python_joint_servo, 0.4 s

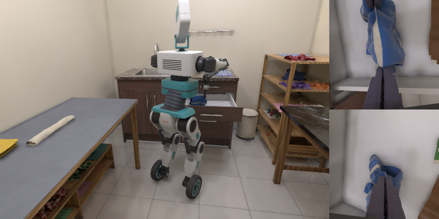R joints 86 0 -122 59 -92 40 129, 602 45 736, 33 21 -92, -82 -42 -39, 2. L joints 80 35 -110 98 51 -62 15, 537 170 736, 41 5 -91, -82 -43 -39, 3. Torso joints 327. Base. Camera -1263 -846 1351, 74 57 -35, 60 -80 -2
right.servo_j([1.493, -0.008, -2.126, 1.037, -1.602, 0.704, 2.260])
right.gripper.move(0.002)
left.servo_j([1.390, 0.604, -1.913, 1.709, 0.883, -1.086, 0.262])
left.gripper.move(0.003)
torso.move(0.327)
base.move(0.000, 0.000, 0.000)

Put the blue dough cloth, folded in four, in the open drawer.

right.servo_j([1.471, 0.024, -2.156, 1.111, -1.611, 0.725, 2.296])
left.servo_j([1.325, 0.585, -1.912, 1.720, 0.895, -1.074, 0.294])
left.gripper.move(0.000)
